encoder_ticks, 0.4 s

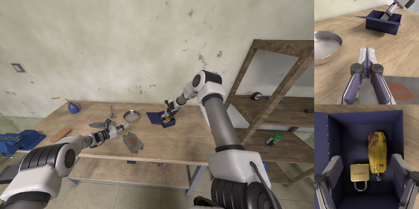R joints 121 33 88 80 5 77, 660 -500 50, 50 -9 -86, -19 -98 -1, 81. L joints 95 -19 51 105 -64 43, 692 -162 109, 16 -97 -18, -99 -16 0, 0. Torso joints 724. Camera 131 -52 673, 68 -45 -58, -56 -83 0
3425,2427,3051,2953,2102,2920,81,3133,1827,2634,3248,1317,2536,0,724

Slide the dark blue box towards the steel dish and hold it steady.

3443,2445,3088,2863,2051,2883,82,3132,1827,2634,3248,1317,2536,0,724
